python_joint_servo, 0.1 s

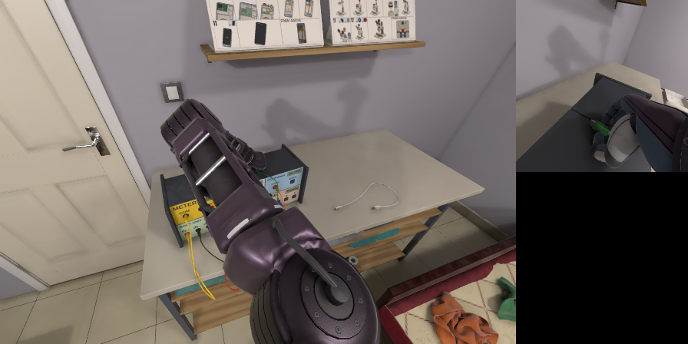R joints 105 31 134 76 -15 9 -62, 364 -669 1004, 34 -27 -90, -63 -78 0, 6, tips 14 26 90, 15 53 91, 5 36 62, -8 34 55, -18 33 50. Torso joints 771. Base. Head -66 39. Camera 85 -82 1503, 31 -71 -63, -92 -40 0
arm.servo_j([1.836, 0.541, 2.346, 1.319, -0.266, 0.153, -1.082])
arm.gripper.move(0.006)
arm.move_thumb(0.014, 0.026, 0.090)
arm.move_index(0.015, 0.053, 0.091)
arm.move_middle(0.005, 0.036, 0.062)
arm.move_ring(-0.008, 0.034, 0.055)
arm.move_little(-0.018, 0.033, 0.050)
torso.move(0.771)
base.move(0.000, 0.000, 0.000)
head.move(-1.159, 0.681)

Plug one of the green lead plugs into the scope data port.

arm.servo_j([1.770, 0.470, 2.278, 1.447, -0.192, -0.089, -0.988])
arm.move_index(0.015, 0.052, 0.091)
